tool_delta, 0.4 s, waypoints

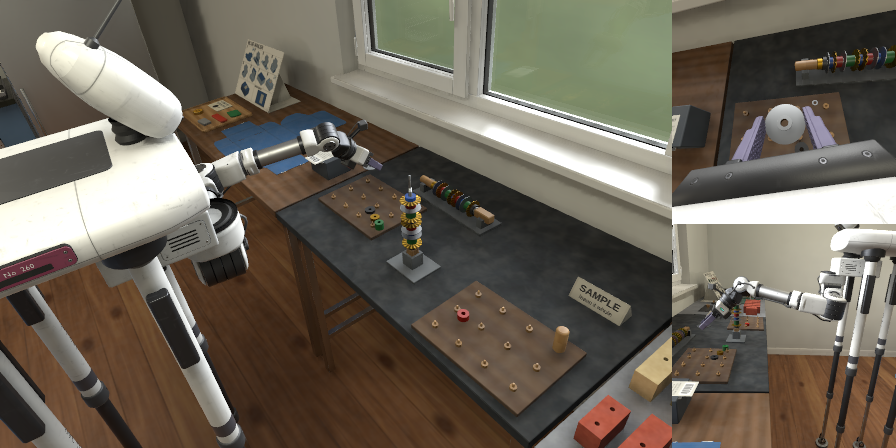R 19 731 1318, 53 70 47, 65 0 -76, 52. Base. Camera 902, -7 58 81, 99 13 0

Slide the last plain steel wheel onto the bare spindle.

R503604393493500507496 B500500500
